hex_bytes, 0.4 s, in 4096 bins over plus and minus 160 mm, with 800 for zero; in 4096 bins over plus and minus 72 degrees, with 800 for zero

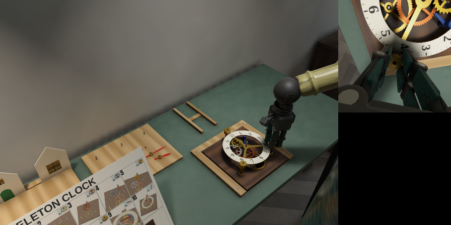R 371 830 816, 0 100 0, -16 0 99, 20. Base. Camera 918, -2 64 77, 100 3 0

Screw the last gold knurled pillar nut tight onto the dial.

7FA8078078067F84F3AA8800800800
